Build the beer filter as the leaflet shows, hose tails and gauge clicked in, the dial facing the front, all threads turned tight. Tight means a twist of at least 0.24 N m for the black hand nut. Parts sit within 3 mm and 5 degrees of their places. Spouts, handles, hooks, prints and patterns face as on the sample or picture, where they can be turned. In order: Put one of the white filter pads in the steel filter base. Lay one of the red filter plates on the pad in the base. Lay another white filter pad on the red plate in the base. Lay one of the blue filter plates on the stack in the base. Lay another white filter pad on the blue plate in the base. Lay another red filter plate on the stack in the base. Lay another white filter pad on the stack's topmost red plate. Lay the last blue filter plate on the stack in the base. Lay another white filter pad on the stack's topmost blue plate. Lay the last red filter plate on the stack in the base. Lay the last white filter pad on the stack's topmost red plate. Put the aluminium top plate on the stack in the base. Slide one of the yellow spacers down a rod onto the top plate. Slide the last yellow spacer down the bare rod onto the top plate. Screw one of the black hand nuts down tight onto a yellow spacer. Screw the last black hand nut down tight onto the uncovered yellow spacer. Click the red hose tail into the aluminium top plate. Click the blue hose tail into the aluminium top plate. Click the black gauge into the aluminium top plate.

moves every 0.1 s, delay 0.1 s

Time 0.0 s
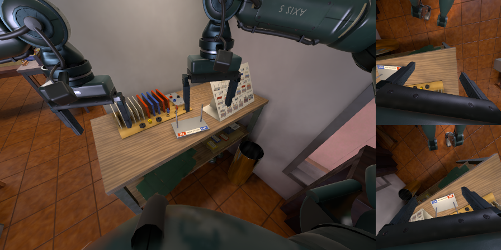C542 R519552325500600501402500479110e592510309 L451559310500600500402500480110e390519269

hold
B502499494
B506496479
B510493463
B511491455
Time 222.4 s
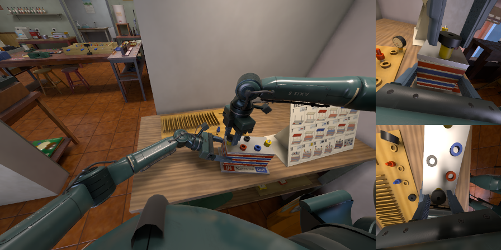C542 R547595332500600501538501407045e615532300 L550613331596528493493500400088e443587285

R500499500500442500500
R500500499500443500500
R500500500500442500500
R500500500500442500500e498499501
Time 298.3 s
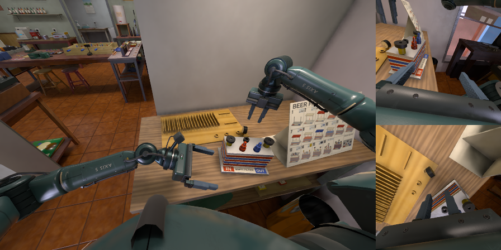C542 R578589357499600500586500448031e618551296 L527596301596528493493499400110e406580275

R503508523500481499500
R503518518500485499500
R502531511501491500500
R502535505501496500500
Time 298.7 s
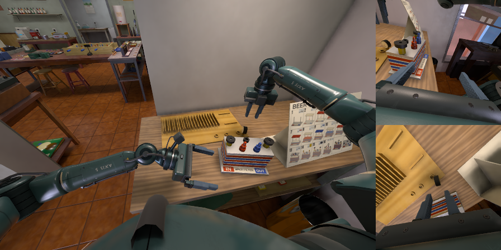C542 R579593366500600500596500472031e614552300 L527596301596528493493499400110e406581274

R500529501
R500518500
R500508500500500500500
hold
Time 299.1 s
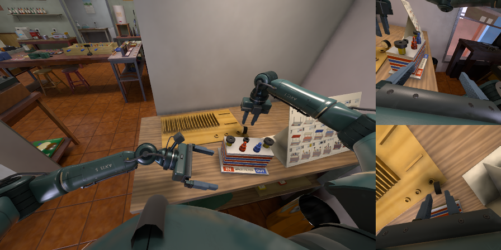C542 R579605367500600500597500476031e613556300 L527596301596528493493499400110e406581274

hold
hold
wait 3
R500504500
R500509501
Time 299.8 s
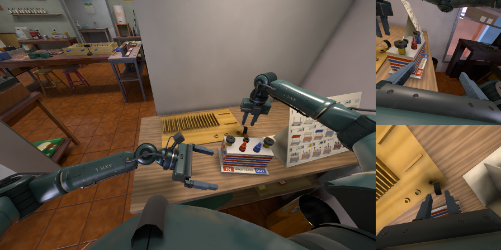C542 R579605367500600500597500476031e613556300 L527596301596528493493499400110e406581275

R500517501
R499523501
R499526500500501500500
R500523501
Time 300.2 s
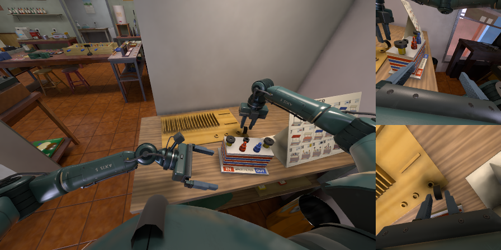C542 R579613367500600500597500476031e613558300 L527596301596528493493499400110e406581275

R500517501
R500509500
hold
R500501500
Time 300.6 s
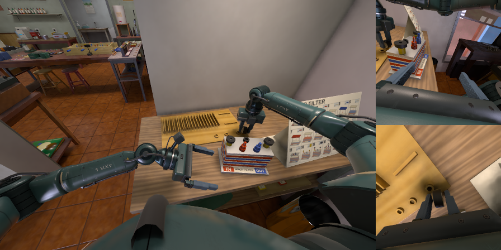C542 R579619368500600500597500475031e612560300 L527596301596528493493499400110e406581274

hold
R500500500500500500479
hold
hold
hold
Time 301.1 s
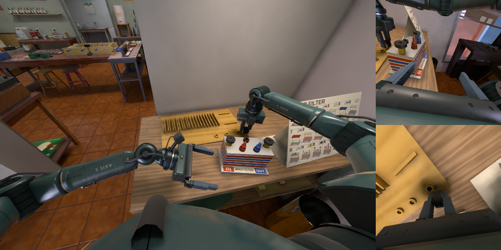C542 R579619368500600500597500475018e612560300 L527596301596528493493499400110e406581275

hold
hold
R500496500
R500488500
R499474500
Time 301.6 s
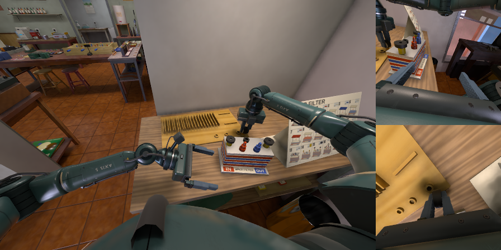C542 R579618368500600500597500475017e612560300 L527596301596528493493499400110e406581274

R499460500
R500449500
R500446500
R500453500
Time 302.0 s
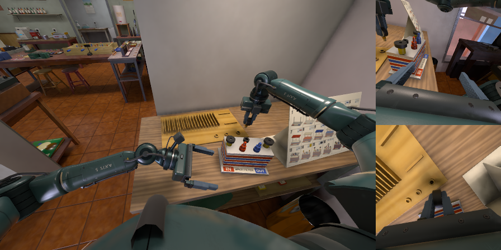C542 R579601368500600501597500475017e613556300 L527596301596528493493499400110e406581274

R500468500
R500482501500492500500
R500493500500479500500
R500498500500464500500
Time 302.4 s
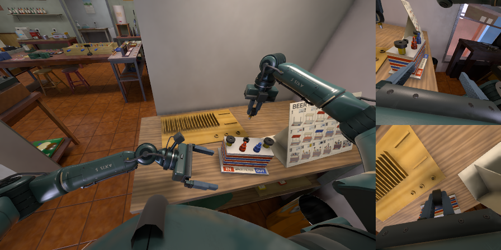C542 R579589368500600501598500483017e613551302 L527596301596528493493499400110e406581274

R500500500500452500500
R500500500500445500500
R500500500500443500500
R500499500499448500500
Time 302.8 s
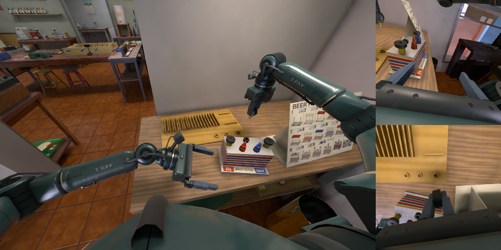C542 R579589367500600501587499550017e613550302 L527596301596528493493499400110e406581274

R500500500499456500500
R498499497500468501500
R496497492500482501500
R493493481500489500500
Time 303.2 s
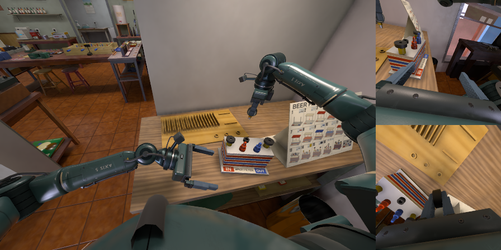C542 R579589367500600500547500588017e613550302 L527596301596528493493499400110e406581274

R487490470500488500500
R483488460500485500500
R482487455500483500500
R482487456500483500500
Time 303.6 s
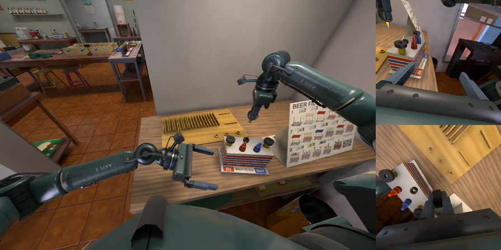C542 R573585354500600501530499596017e618549297 L527596301596528493493499400110e406581275

R483489460500484500500
R486494468499487500500
R491501479499492500500
R496504490
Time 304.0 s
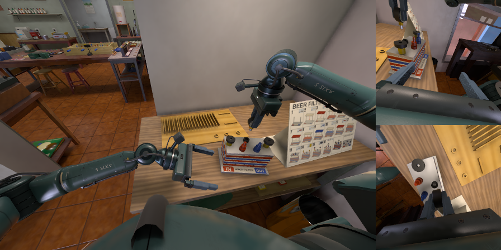C542 R567581339500600502509498600017e622548292 L527596301596528493493499400110e406581275

R499505497
hold
R500502500500499500500
hold
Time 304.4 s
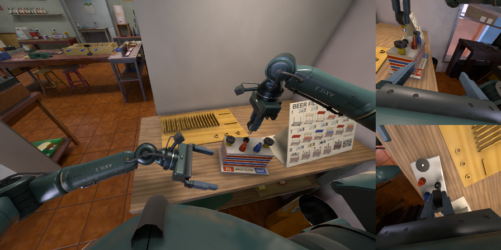C542 R566583337500600501508499600017e623548291 L527596301596528493493499400110e406581274

hold
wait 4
R499504500
R499510499500501501500
R499516499
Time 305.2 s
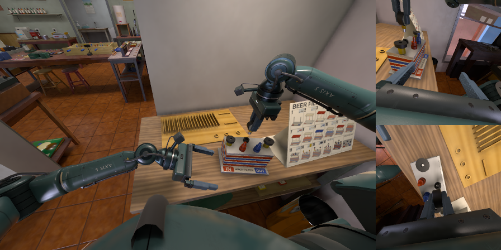C542 R566584337500600501507499600017e623548291 L527596301596528493493499400110e406581275

R500519499500501502500
R500516500
R500512500
R500511500
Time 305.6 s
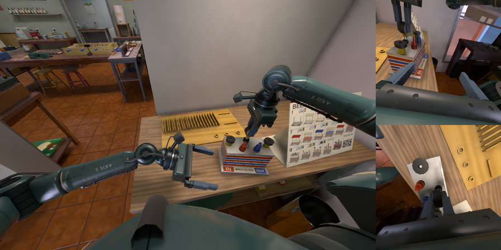C542 R566591337498600501508499600017e624550289 L527596301596528493493499400110e406581274

R500513499
R500514500
R500516500
R500519500499500500500
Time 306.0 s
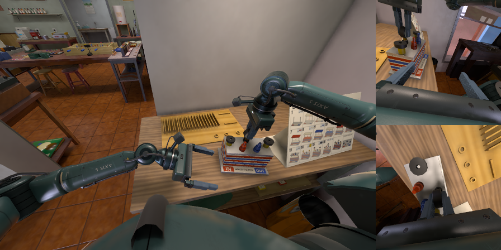C542 R566595337498600502508498600018e624551289 L527596302596528493493500400110e406581275

R500522500e501502498
R500521500e501502498
R500519499e502502497
R500516499
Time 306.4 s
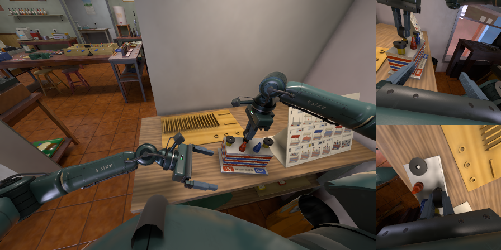C542 R566595338499600502508499600017e624550290 L528596302596528493493500400110e407581275

R500513499
hold
hold
R500505500
R500499500
